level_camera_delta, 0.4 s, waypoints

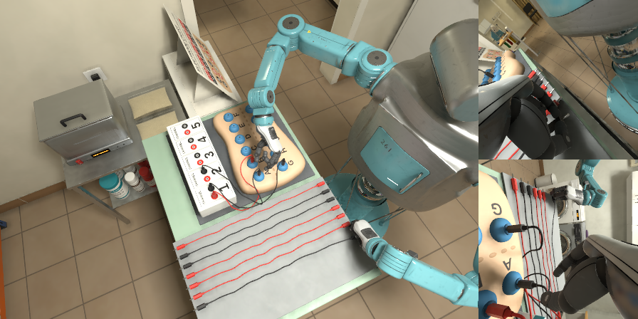R 48 897 433, -40 80 -44, 69 -6 -73, 18, tips 15 24 125, 15 70 126, 7 44 74. L 367 1019 206, -2 100 0, 27 0 -96, 1, tips 18 -35 106, 19 -57 107, 6 -44 65. Base. Camera 1896, -3 89 45, 100 3 0

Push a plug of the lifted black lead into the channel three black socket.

R514456496500501500501t500500500i500500500m500500500 L472424495496505523499t501493497i502510494m500500501 B500500500
